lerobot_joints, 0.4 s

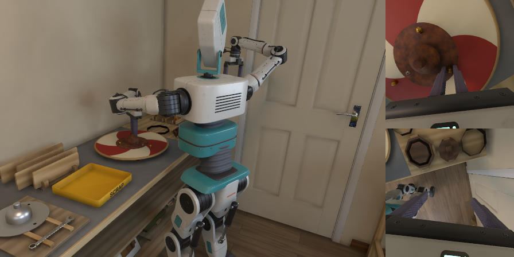R joints 16 126 -3 99 127 -98 6, 316 -478 359, 0 0 -100, 0 -100 0, 128. L joints 77 15 -83 62 -103 88 130, 569 97 47, 0 0 -100, 99 -11 0, 20. Torso joints 382. Base. Camera -810 904 684, 68 -64 -35, -67 -74 5
{"right_j1.pos": 15.7, "right_j2.pos": 125.9, "right_j3.pos": -3.1, "right_j4.pos": 99.5, "right_j5.pos": 126.8, "right_j6.pos": -97.7, "right_j7.pos": 6.0, "right_grip.pos": 100, "left_j1.pos": 77.3, "left_j2.pos": 14.8, "left_j3.pos": -82.7, "left_j4.pos": 61.9, "left_j5.pos": -102.7, "left_j6.pos": 87.6, "left_j7.pos": 129.9, "left_grip.pos": 15, "t1.pos": 382.1, "forward.pos": 0.0, "left.pos": 0.0, "turn_left.pos": 0.0}

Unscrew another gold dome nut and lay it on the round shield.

{"right_j1.pos": 15.7, "right_j2.pos": 125.9, "right_j3.pos": -3.1, "right_j4.pos": 99.5, "right_j5.pos": 126.8, "right_j6.pos": -97.7, "right_j7.pos": 6.0, "right_grip.pos": 100, "left_j1.pos": 78.7, "left_j2.pos": 14.9, "left_j3.pos": -85.3, "left_j4.pos": 61.6, "left_j5.pos": -100.4, "left_j6.pos": 86.4, "left_j7.pos": 76.0, "left_grip.pos": 15, "t1.pos": 382.1, "forward.pos": 0.0, "left.pos": 0.0, "turn_left.pos": 0.0}
